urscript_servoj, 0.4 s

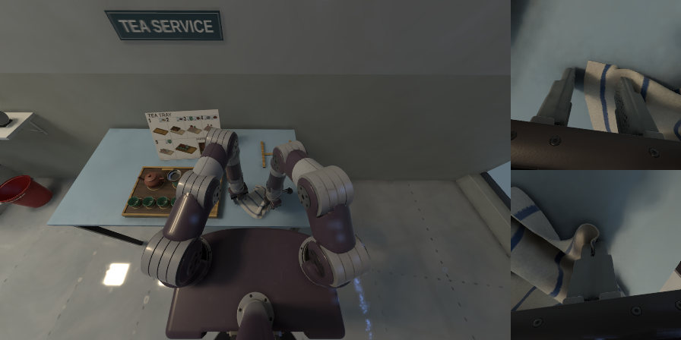R joints -19 51 51 74 3 7 -101, 354 -89 14, -6 -1 -100, -89 -44 6, 2. L joints -16 78 -2 102 22 6 -162, 392 88 19, -8 -2 -100, 40 -92 -1, 46. Torso joints 850. Base. Head 0 57. Camera 13 0 913, 54 0 -84, 0 -100 0
servoj([-0.3251, 0.8865, 0.8987, 1.2952, 0.0515, 0.1190, -1.7581]) # right
rq_move(249) # right
servoj([-0.2710, 1.3612, -0.0358, 1.7839, 0.3797, 0.1073, -2.8354]) # left
rq_move(130) # left
set_torso([0.850])
set_base([0.000, 0.000, 0.0000])
set_head([0.0007, 0.9958])

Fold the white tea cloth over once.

servoj([-0.3257, 0.8935, 0.8964, 1.2911, 0.0424, 0.1188, -1.7485]) # right
rq_move(253) # right
servoj([-0.2741, 1.3729, -0.0322, 1.7702, 0.3888, 0.1056, -2.8410]) # left
set_base([0.000, 0.000, -0.0001])
